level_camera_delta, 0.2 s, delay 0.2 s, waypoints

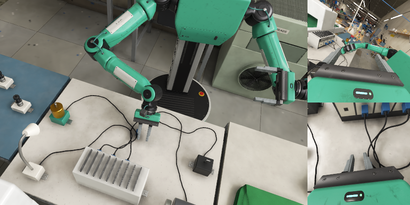R 62 961 504, -11 78 -61, -98 0 18, 29. L 455 619 568, -98 8 16, 12 -35 93, 110. Camera 993, 9 80 59, 99 -11 0

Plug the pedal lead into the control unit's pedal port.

R476509517500500500500 L499500501500500500500
